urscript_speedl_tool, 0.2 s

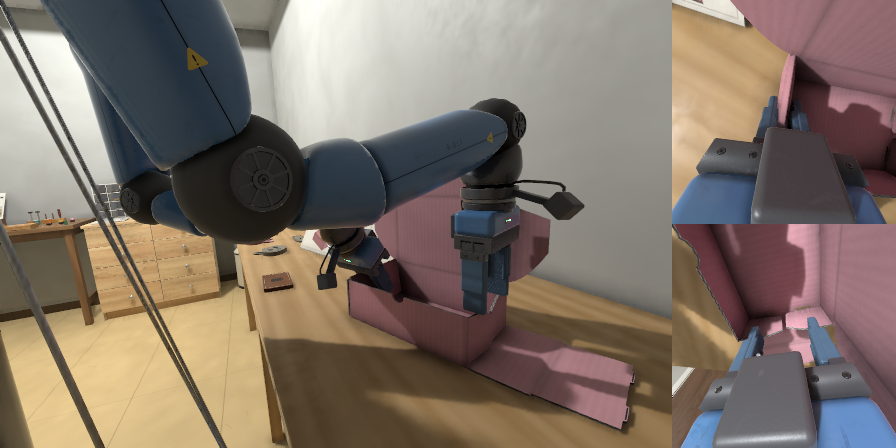R 200 187 399, 1 100 0, 75 0 67, 64. L 71 228 556, 44 81 38, 67 -2 -74, 19. Base. Camera 264, -1 18 98, 100 7 0

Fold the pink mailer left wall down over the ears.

speedl(in_tool([0.000, 0.000, 0.000, 0.00, 0.00, 0.00]), a=5) # right
rq_move(80) # right
speedl(in_tool([-0.009, 0.000, 0.011, 0.01, 0.02, 0.05]), a=5) # left
rq_move(227) # left
set_base([0.000, 0.000, 0.00])
